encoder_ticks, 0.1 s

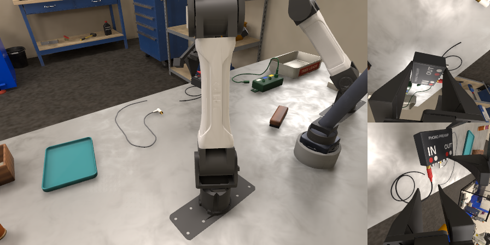R joints 19 41 54 70 46 16, 440 -32 144, -7 71 -70, -13 69 72, 35. L joints 37 18 82 66 82 -45, 367 75 125, 10 -25 -96, 99 12 7, 59. Camera -179 548 437, 67 -49 -56, -61 -79 -4
2268,2520,2668,2850,2570,2225,35,2474,2251,2984,2803,2984,1536,59

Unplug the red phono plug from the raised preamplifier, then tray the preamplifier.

2272,2520,2668,2857,2568,2220,35,2476,2249,2985,2800,2991,1561,49
